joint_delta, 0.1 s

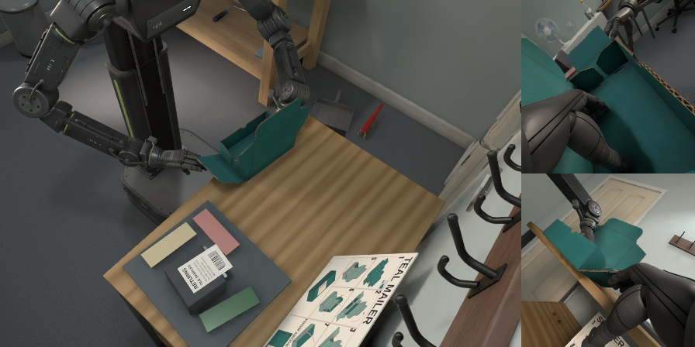R joints -26 42 -23 102 16 22 8, 366 -184 817, 61 38 -70, 58 38 72, 81, tips 12 -8 104, 17 87 105, 3 86 106, -10 87 102, -23 86 87. L joints 39 22 -55 79 72 -63 -53, 484 24 834, 0 0 -100, -4 100 0, 71, tips 13 1 105, 17 -82 105, 2 -83 104, -11 -84 102, -24 -84 88. Torso joints 799. Base. Camera 928 -659 1868, -31 47 -83, 77 64 7

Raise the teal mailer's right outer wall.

R562588454563494440543467t501532503i500481502m500492500r500497500l500498501 L496497498485502503488501t499502500i500500500m501501501r500500500l500501500 B500500500
